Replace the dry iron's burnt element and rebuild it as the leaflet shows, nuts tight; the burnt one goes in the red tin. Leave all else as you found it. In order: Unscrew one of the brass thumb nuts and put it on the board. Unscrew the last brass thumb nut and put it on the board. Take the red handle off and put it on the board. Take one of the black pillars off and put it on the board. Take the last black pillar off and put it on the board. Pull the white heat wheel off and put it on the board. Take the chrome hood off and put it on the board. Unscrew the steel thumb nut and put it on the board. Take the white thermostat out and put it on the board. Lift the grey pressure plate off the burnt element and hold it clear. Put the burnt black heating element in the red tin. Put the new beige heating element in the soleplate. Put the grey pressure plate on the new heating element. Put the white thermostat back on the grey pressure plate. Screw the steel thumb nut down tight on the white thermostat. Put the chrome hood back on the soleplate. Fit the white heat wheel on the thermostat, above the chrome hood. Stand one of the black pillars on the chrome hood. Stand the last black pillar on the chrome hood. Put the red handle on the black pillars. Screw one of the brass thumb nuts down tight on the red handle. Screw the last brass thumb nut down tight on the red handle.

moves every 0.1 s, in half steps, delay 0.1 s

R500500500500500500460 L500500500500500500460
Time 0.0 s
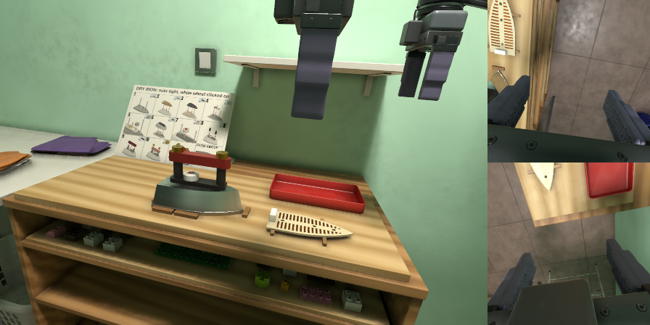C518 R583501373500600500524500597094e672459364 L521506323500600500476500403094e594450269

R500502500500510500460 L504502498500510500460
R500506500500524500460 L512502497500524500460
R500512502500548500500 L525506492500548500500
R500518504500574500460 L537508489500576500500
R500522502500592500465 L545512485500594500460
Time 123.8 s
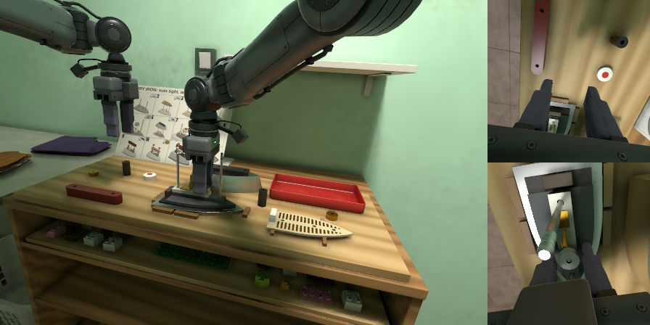C518 R482562391500600500529500596035e528474322 L429536406500600500524500597042e404474326

R500500502500608498465
R502500500500566500500
R502500500502514500500
R500500502502454498500
R498500500500406500500
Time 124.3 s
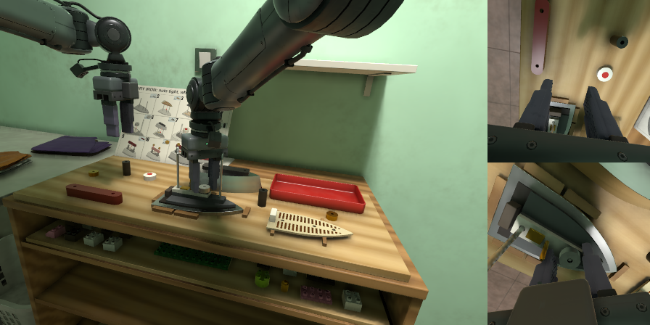C518 R483563391500600500585500552032e522474316 L429536406500600500524500597042e404474326

R498500498500386500500
R498500498500380500500e532496530
R500500498500380500500
R500500498500384500500
R500500498500402500500
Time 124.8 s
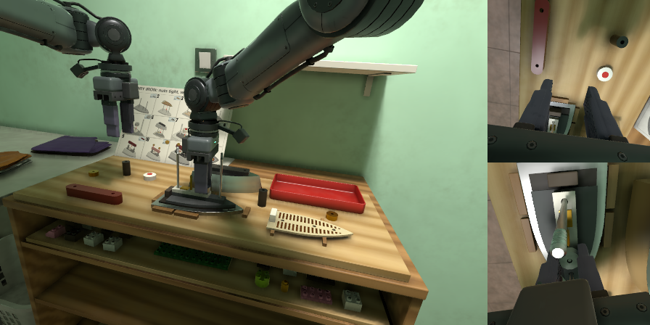C518 R483563390500600500501500600024e530473324 L429536406500600500524500597042e405474326

R502500498500426500511
R502500500500456500500
R500500500500488500500
R500500502500524500500
R498500502500556500500
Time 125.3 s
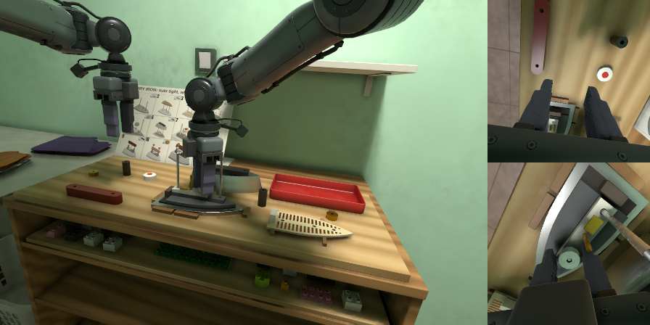C518 R483562390500600500448500586035e535471331 L429536406500600500524500597042e404474326

R498500502500586500500
R500500502500606500500
R500500502500614500500
R500500502500616498500
R502500502500616498500
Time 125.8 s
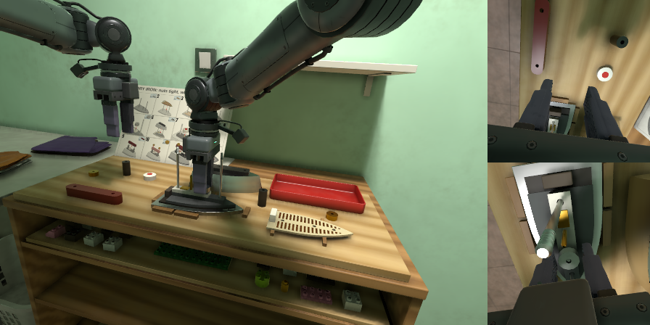C518 R483562391499600500529501596035e528474321 L429536406500600500524500597042e405474326

R502498502502608498465
R502500500502568498500
R500500500500514500500
R500500502500452500500
R500500500500406500500
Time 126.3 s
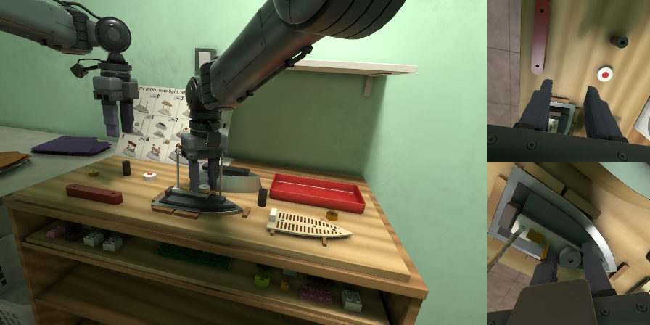C518 R483562391500600500585500552035e522475316 L429536406500600500524500597042e405474326

R500500498500386500500
R500500498500382500500
R500500498500382500500
R502500498500384500500
R502500498500402500500e523490536
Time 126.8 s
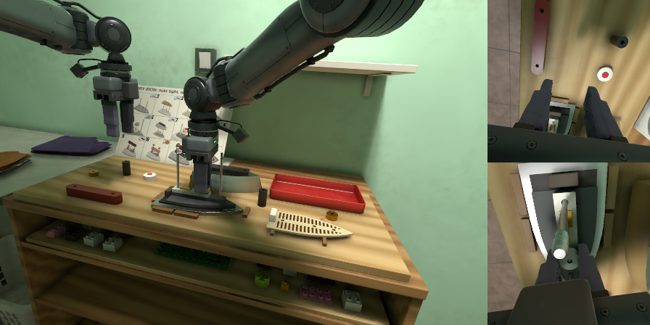C518 R482562390500600500501500600025e531473324 L429536406500600500524500597042e404474326

R502500500500428500510
R502500500500458500500
R502500502500488500500
R502500502500524498500
R500500502500556500500
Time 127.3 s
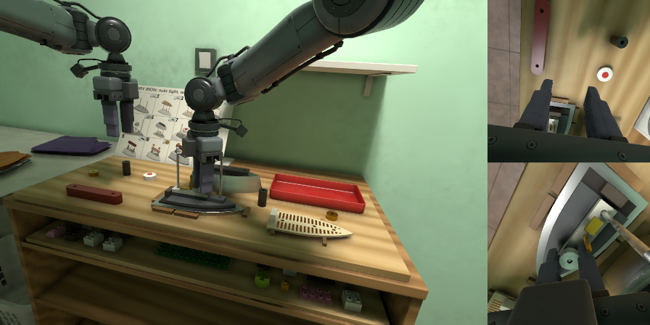C518 R483562390500600500450500587035e534472330 L429536406500600500524500597042e405474326

R496500502502586500500
R498500502502608500500
R500500502500616500500
R502500502500616500500
R502500504500616498500
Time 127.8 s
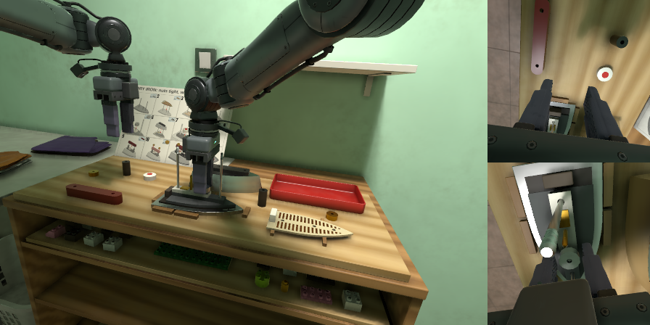C518 R483562390500600500529500596035e528474321 L429536406500600500524500597042e405474326

R502500502500608498465
R502500500500566500500
R500500500500516500500
R500500502502454500500
R498500500502404500500
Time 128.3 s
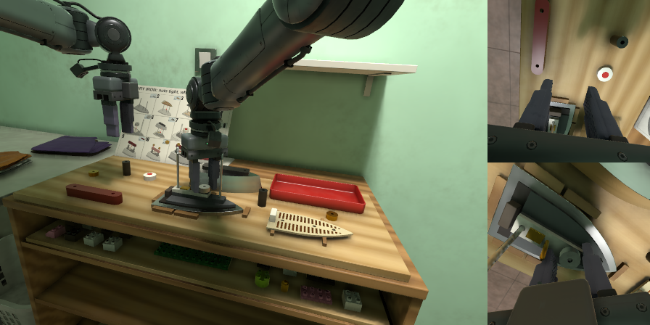C518 R483562391500600500585500552030e522475316 L429536406500600500524500597042e405474326

R498500498500384500500
R500500498500380500500
R500500498500380500500
R500500498500384500500
R502500498502402500500
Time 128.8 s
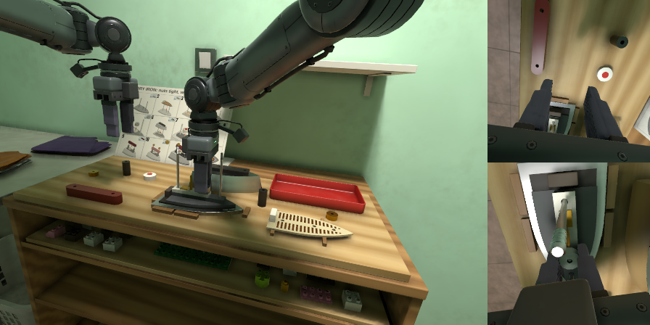C518 R482562390500600500501500600024e530473324 L429536406500600500524500597042e404474326

R502500500502424500511
R502500500500456500500
R502500500500484500500
hold
hold
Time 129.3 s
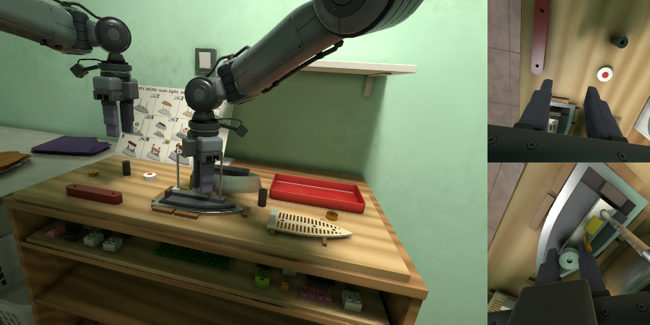C518 R483562390500600500448500585034e535471331 L429536406500600500524500597042e404474326

R500500500500498500500
hold
hold
hold
R498500500500528500500
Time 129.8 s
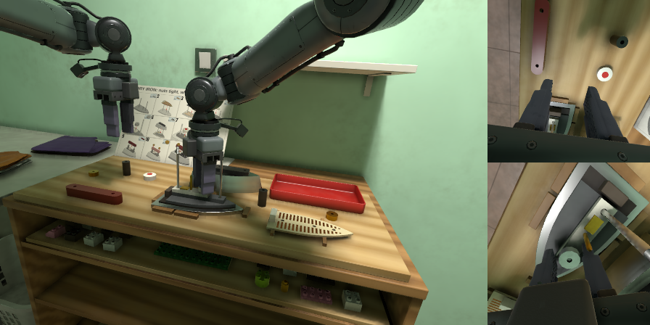C518 R483562390500600500447500585035e535471331 L429536406500600500524500597042e405474326

R498500502500560500500
R498500502500586500500e473512458
R500500504500606498500
R500500502500616498500
R502500502502616500500
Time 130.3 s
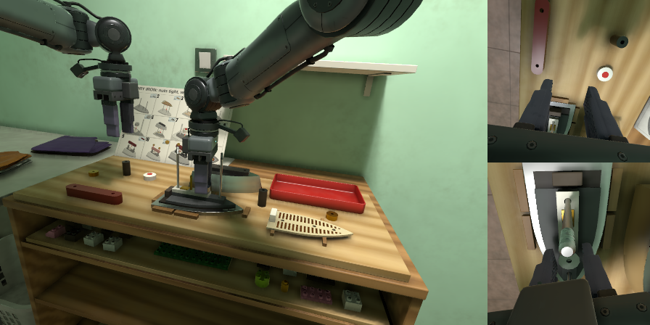C518 R482562391500600500517500598035e529473323 L429536406500600500524500597042e404474326

R502500502502616500500
R502500502500608500465
R500500502500568498500
R500500500500516498500
R502500500500452500500
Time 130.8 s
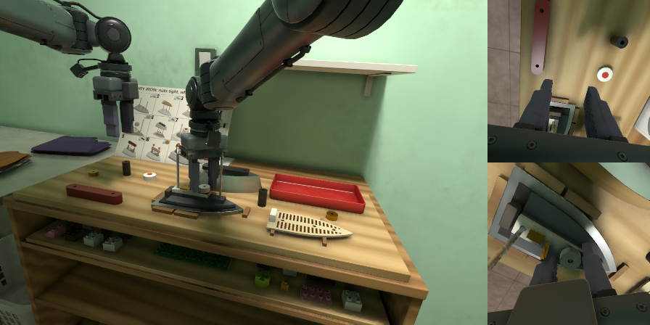C518 R483562391500600500586500551035e521475316 L429536406500600500524500597042e404474326

R500500500500404500500
R498500498500386500500
R500500498500380500500
R500500498500380500500
R500500498500384500500
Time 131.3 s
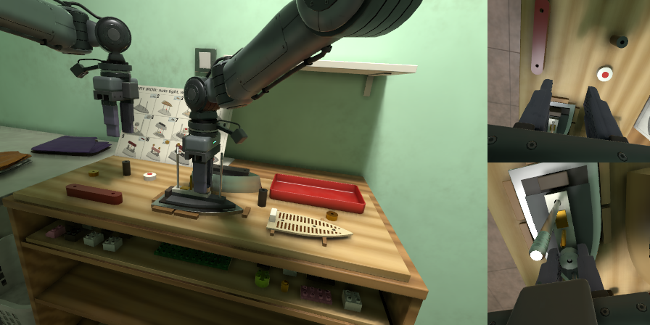C518 R482562390500600500512500599024e528474322 L429536406500600500524500597042e404474326

R502500498500402500500
R502500500500424500511
R502500500500456500500
R502500502500488500500
R500500502500522500500
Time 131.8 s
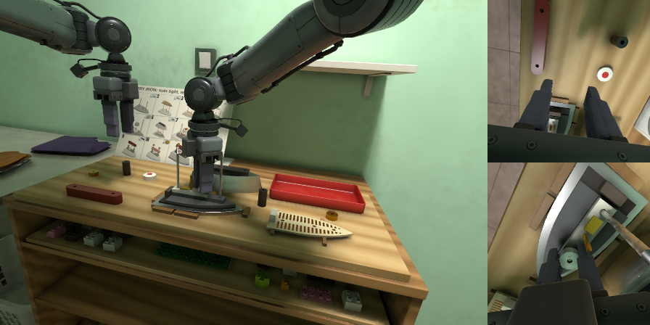C518 R483562390500600500448500586028e535471331 L429536406500600500524500597042e404474326

R498500502500554500500
R498500500500586500500
R500500502500606500500
R500500502500614500500
R500500502502616498500
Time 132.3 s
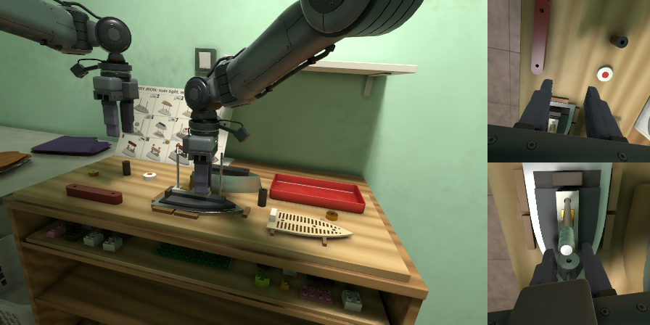C518 R483562391500600500517501598035e530473324 L429536406500600500524500597042e404474326

R502500502500616498500
R502500502500608500465
R502500502500568500500
R500500500502516498500
R500500500502452498500
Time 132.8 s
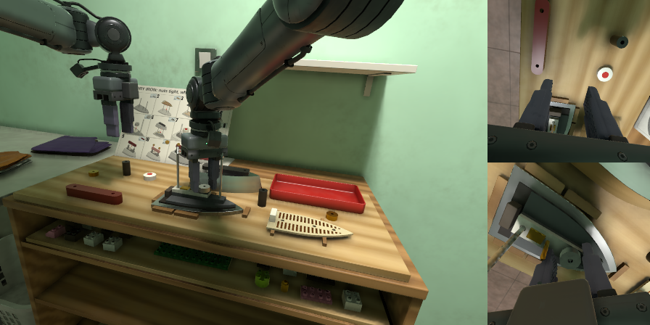C518 R483562391500600499586501551034e522474316 L429536406500600500524500597042e404474326

R500500500500404500500
R498500498500386500500
R500500498500380500500e530494530
R500500498500380500500
R500500498500384500500
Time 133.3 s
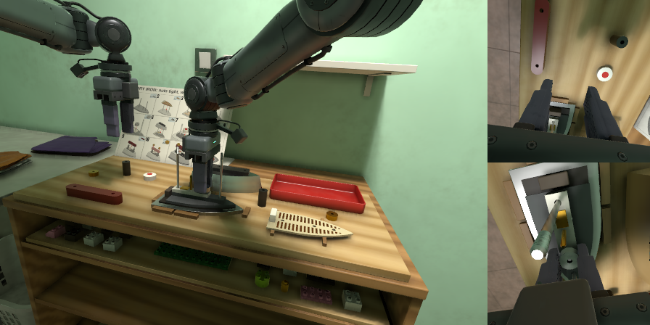C518 R482562390500600500512500599024e528474321 L429536406500600500524500597042e404474326

R502500498500402500500
R502500500500426500511
R502500500500458500500
R502500502500488500500
R500500502500522500500
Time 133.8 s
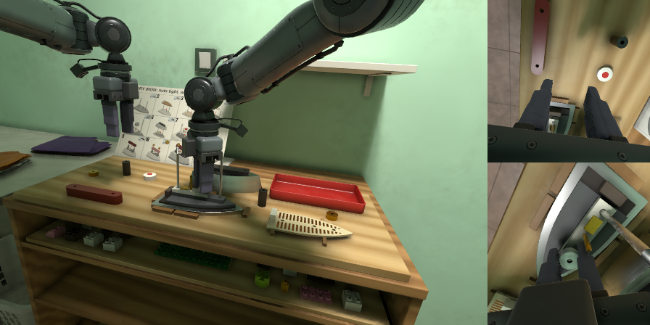C518 R483562390500600500448500586028e534471330 L429536406500600500524500597042e404474326

R500500502500554500500
R498500500500586500500
R500500502500606500500
R500500504500614500500
R500500504500616498500
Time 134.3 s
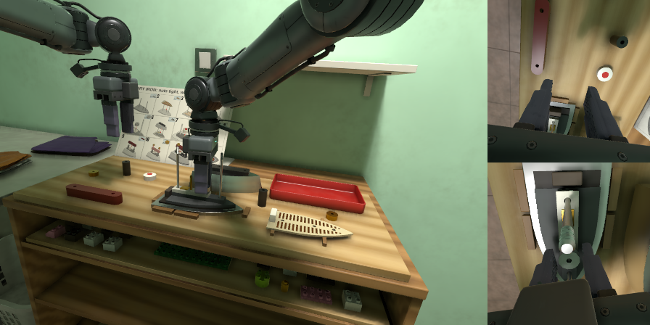C518 R483562391499600500529501596035e528474321 L429536406500600500524500597042e404474326

R502500502500616498500
R502500502502608498465
R502500500502566500500
R500500500500516500500
R500500500500454500500
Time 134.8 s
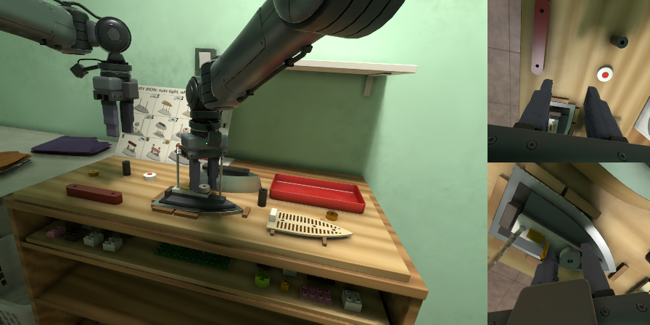C518 R483562391500600500586500551026e522474316 L429536406500600500524500597042e404474326

R498500500500404500500
R498500500500384498500
R498500498502382500500
R500500498500382500500
R500500498500384500500
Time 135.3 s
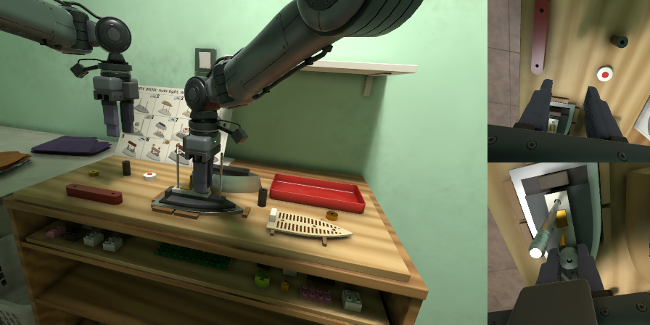C518 R483562390500600500513500599024e529474322 L429536406500600500524500597042e404474326

R500500498502402500500
R500500500502426500511e520492528
R502500500500458500500
R500500500500492500500
R500500502500544500500
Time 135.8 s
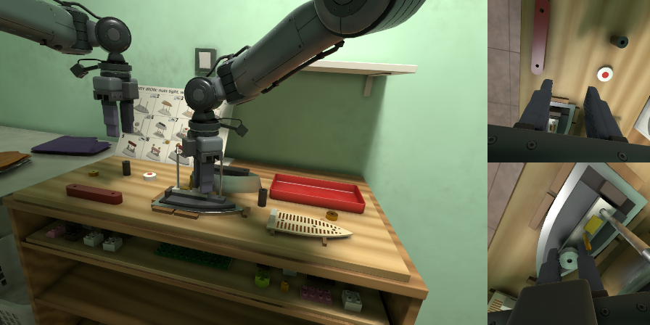C518 R483562390500600500448500585030e535471330 L429536406500600500524500597042e404474326

R498500502500590500500
R498500500500612500500
R500500502500608500465
R502500502500568500500
R502500502500516500500
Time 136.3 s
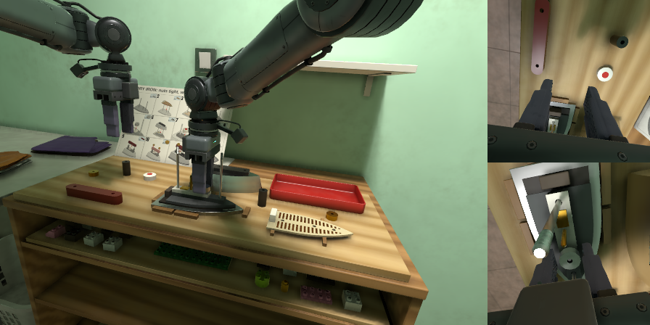C518 R482562390500600500528500596035e529474322 L429536406500600500524500597042e404474326

R500498500500454500500
R500498498500406500500
R500496498502386500500
R500496498500390500500
R502498500500432500500
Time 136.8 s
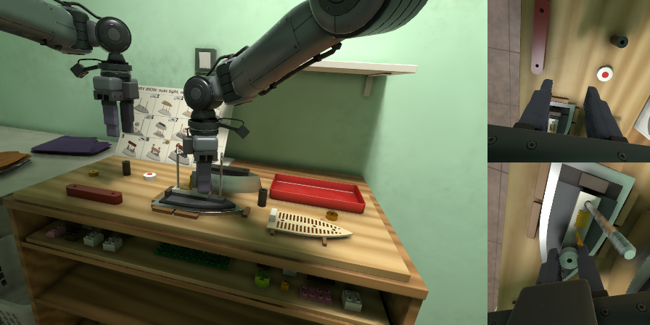C518 R483562390500600501464499593024e533472327 L429536406500600500524500597042e404474326

hold
R500500500500498500500
hold
R498496500
R500482500
R500468500
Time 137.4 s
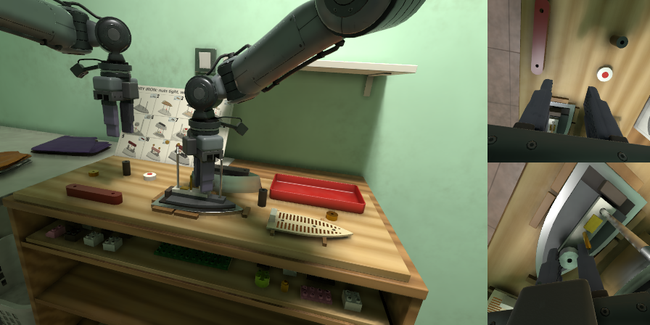C518 R483561390500600500447500585024e535471331 L429536406500600500524500597042e404474326

R500454500
R498442498
R500438500
R500438500
R500438500
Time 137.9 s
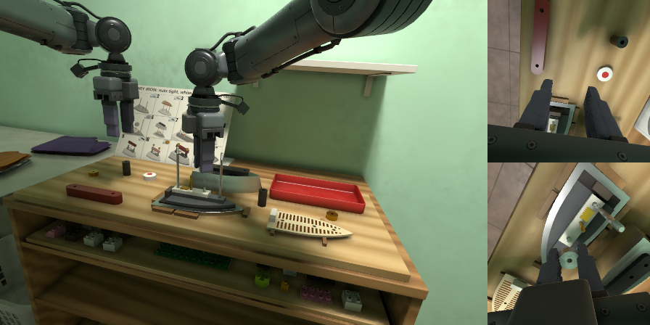C518 R483548390500600501447499585024e532473325 L429536406500600500524500597042e404474326

R498440500 L502498500500502500497
R500442500 L514498495
R506444500500502500500e428498465 L533498490
R528456502500512500500e448496466 L557496484
R552470504498522498500 L580494478
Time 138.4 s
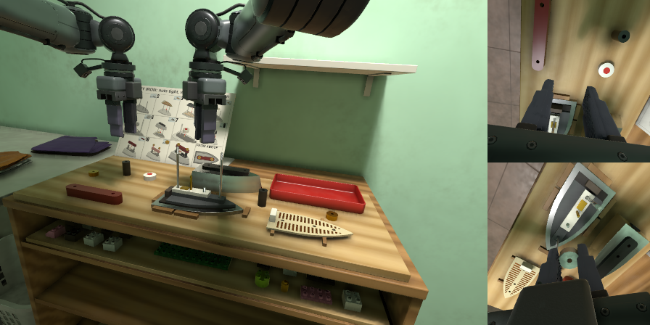C518 R483531390499600501447499585024e514474315 L432536405500600500524500597039e404474326

R572484503498530498500 L594494475
R578496504500536500500 L596494473
R582510504500536500500 L596496471
R584522504500536498500 L596496471
R582540504500536498500 L592498475500498498500
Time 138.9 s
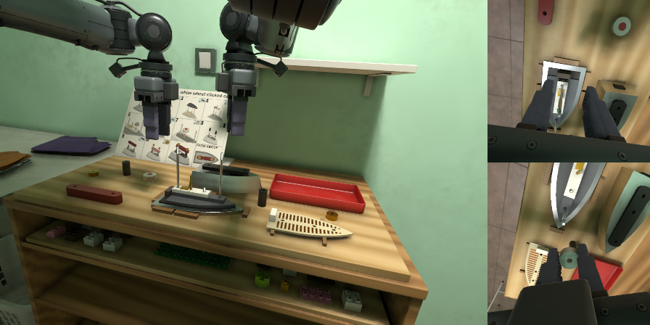C518 R502528391500600500474500596024e511474310 L457534397500600500524500597039e404474331

R580556504502536500500 L586500476
R576568506502534500500 L566500481
R572576503500532500500 L543500487
R568578503500530500500 L518500495
R562572502502528500500
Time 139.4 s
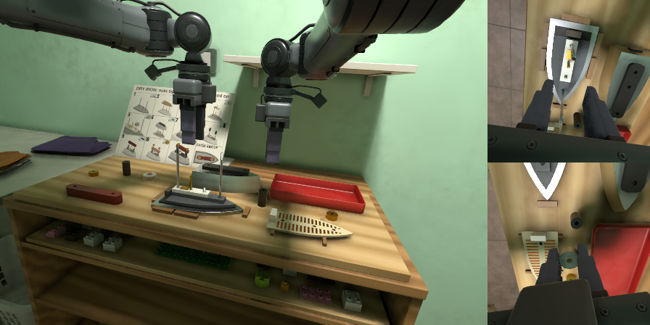C518 R524544392500600500507500600024e532474310 L477534392500600500523500597039e408475339

R548554501502520500500 L500500500
R530534502500512500500
R514516501500506500500
hold
hold
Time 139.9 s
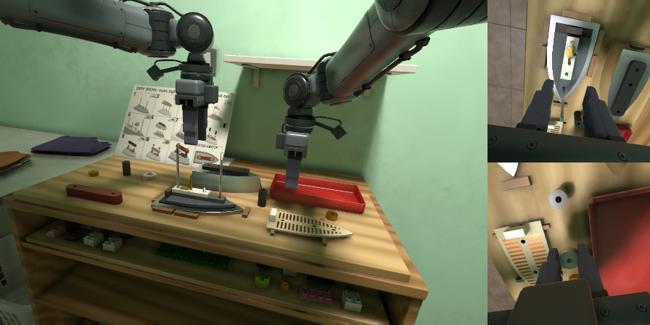C518 R535557392500600500524500597024e543473312 L478534391500600500524500597039e409475339

hold
R498506500 L500514500
R498516500 L500532500
R498528500 L500558500
R500540502 L502580498498498500500
